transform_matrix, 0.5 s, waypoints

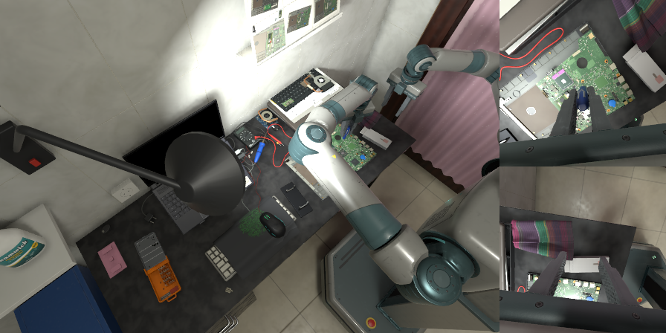R 497 -348 148, 0 0 -100, -100 1 0, 61. L 552 -136 118, -1 0 -100, -48 -88 1, 19. Base. Camera 252 577 1131, 39 -27 -88, -65 -76 -5
right matrix: -0.009 -1.000 -0.001 0.497 -1.000 0.009 0.004 -0.348 -0.004 0.001 -1.000 0.148; gripper: 0.061
left matrix: 0.876 -0.481 -0.008 0.552 -0.481 -0.876 -0.003 -0.136 -0.006 0.006 -1.000 0.118; gripper: 0.019
base: 0.000 0.000 0.000

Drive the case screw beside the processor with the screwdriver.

right matrix: -0.009 -1.000 -0.001 0.497 -1.000 0.009 0.004 -0.349 -0.004 0.001 -1.000 0.148
left matrix: 0.746 0.666 -0.002 0.551 0.666 -0.746 -0.001 -0.132 -0.002 -0.001 -1.000 0.116; gripper: 0.000
base: 0.000 0.000 0.001
